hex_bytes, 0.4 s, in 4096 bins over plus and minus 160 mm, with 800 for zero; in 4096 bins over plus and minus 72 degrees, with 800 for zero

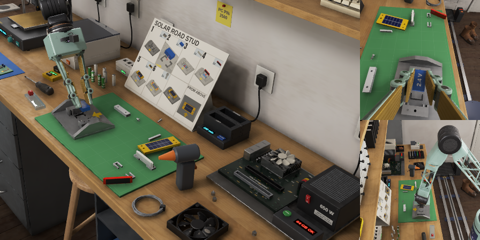R -293 876 1533, 33 82 -47, -83 2 -56, 28. Base. Camera 977, 3 52 85, 100 -5 0

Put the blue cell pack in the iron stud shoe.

6E57FF8D97FD7FF7FCFFF800800800
